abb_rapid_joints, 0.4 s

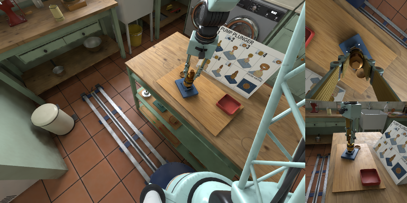R joints -21 33 121 0 26 18, 624 224 973, 0 0 -100, -5 100 0, 41. Torso joints 166. Camera 41 235 1578, 46 19 -87, 38 -93 0
MoveAbsJ [-20.7,32.9,121.3,-0.1,26.2,18.1], vmax, fine, tool0;
g_MoveTo 40.9;
Set_torso [165.7];

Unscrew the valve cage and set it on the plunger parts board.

MoveAbsJ [-20.7,32.7,121.6,-0.1,25.5,-20.3], vmax, fine, tool0;
g_MoveTo 28.2;
